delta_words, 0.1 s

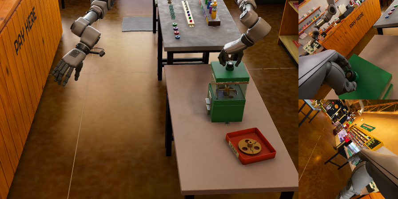R -358 894 1399, -36 90 -24, -35 -37 -86, 96, tips 15 -12 123, 26 105 124, 5 106 125, -16 106 122, -40 102 103. L 371 888 1527, 0 100 0, 95 0 -30, 41, tips 17 -19 124, 23 -74 125, 5 -74 125, -11 -40 62, -27 -39 55. Base. Camera 1179, 0 58 81, 100 1 0

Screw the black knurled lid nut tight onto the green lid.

Rt500500500 L up 11 open 7t499504500i500495500m500495500r500500503l500501504 B500500500
